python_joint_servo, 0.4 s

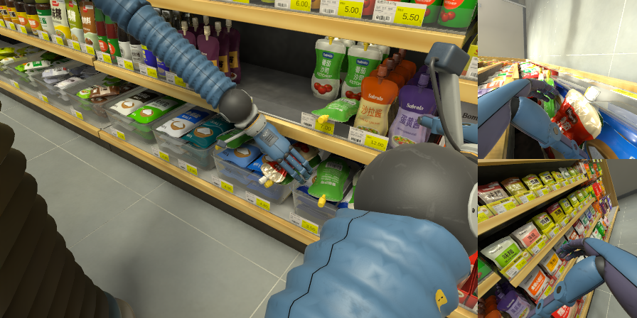R joints 30 25 -36 106 2 -32 111, 798 -17 657, 45 86 -26, 89 -46 0, 116, tips 15 -27 139, 23 111 142, 6 111 142, -11 111 137. L joints 41 56 -73 84 16 -11 -4, 695 448 279, 49 31 -81, -46 89 7, 116, tips 15 27 139, 23 -111 142, 6 -110 142, -11 -111 138. Torso joints 209. Camera 468 -318 866, 10 81 -58, 99 -13 -2
right.servo_j([0.531, 0.432, -0.621, 1.845, 0.042, -0.558, 1.933])
right.gripper.move(0.116)
right.move_thumb(0.015, -0.027, 0.139)
right.move_index(0.023, 0.111, 0.142)
right.move_middle(0.006, 0.111, 0.142)
right.move_ring(-0.011, 0.111, 0.137)
left.servo_j([0.717, 0.969, -1.279, 1.461, 0.273, -0.199, -0.064])
left.gripper.move(0.116)
left.move_thumb(0.015, 0.027, 0.139)
left.move_index(0.023, -0.111, 0.142)
left.move_middle(0.006, -0.110, 0.142)
left.move_ring(-0.011, -0.111, 0.138)
torso.move(0.209)

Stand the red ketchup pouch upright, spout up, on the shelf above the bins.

left.servo_j([0.554, 0.965, -1.085, 1.424, 0.201, -0.024, -0.051])
left.gripper.move(0.096)
left.move_thumb(0.015, 0.015, 0.141)
left.move_index(0.023, -0.094, 0.142)
left.move_middle(0.006, -0.095, 0.142)
left.move_ring(-0.011, -0.095, 0.138)
